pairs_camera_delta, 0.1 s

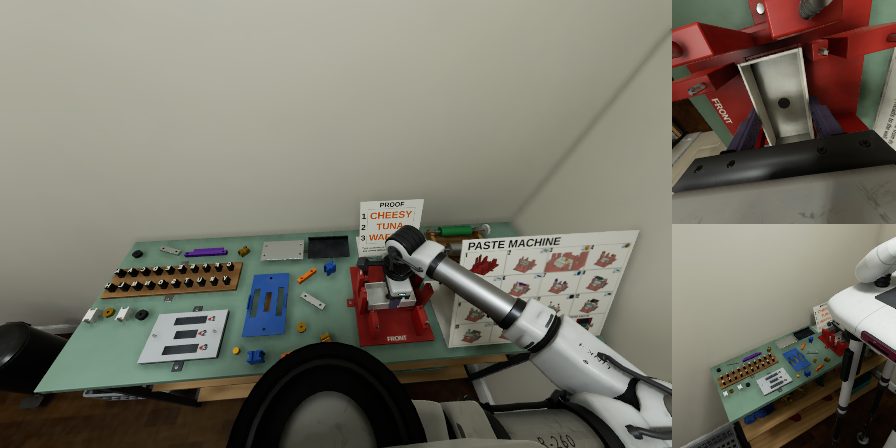R 153 194 636, 3 67 74, -7 -73 68, 65. Base. Camera 653, 0 -68 -73

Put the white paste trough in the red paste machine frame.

position x=+1 y=+0 z=-1 grip=-9 | base forward=+0 left=+0 turn_left=+0.0
